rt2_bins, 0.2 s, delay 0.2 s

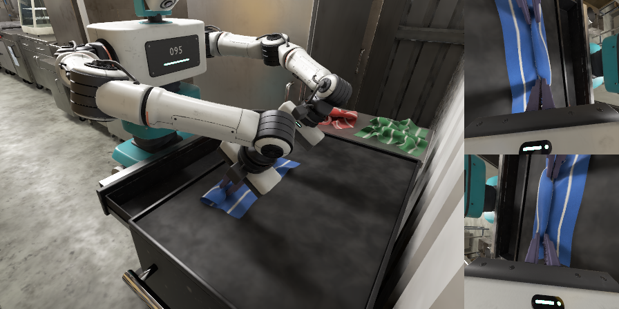R 471 -158 983, -54 20 -82, 83 0 -55, 11. L 474 9 982, -52 -21 -83, -85 1 53, 3. Base. Camera 780 -538 1382, -52 67 -53, 79 61 0

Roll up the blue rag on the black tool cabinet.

0 131 128 131 128 119 128 203 131 128 131 128 119 128 213 128 128 128
